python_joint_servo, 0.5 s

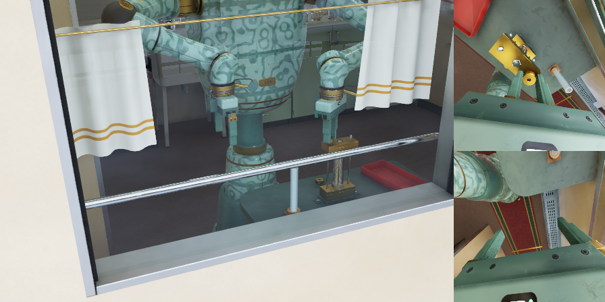R joints 92 51 -125 131 87 -75 20, 291 -216 240, 0 1 -100, 100 -7 0, 110. L joints 65 23 -89 95 96 -101 135, 399 68 212, 0 0 -100, 50 -86 0, 27. Torso joints 555. Base. Camera 1544 -743 778, -84 36 -40, 40 91 -4
right.servo_j([1.609, 0.893, -2.187, 2.284, 1.525, -1.304, 0.347])
right.gripper.move(0.110)
left.servo_j([1.129, 0.394, -1.551, 1.666, 1.679, -1.758, 2.363])
left.gripper.move(0.027)
torso.move(0.555)
base.move(0.000, 0.000, 0.000)

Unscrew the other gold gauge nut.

right.servo_j([1.612, 0.895, -2.186, 2.287, 1.527, -1.306, 0.347])
left.servo_j([1.138, 0.394, -1.562, 1.670, 1.688, -1.748, 2.787])
left.gripper.move(0.000)
torso.move(0.554)
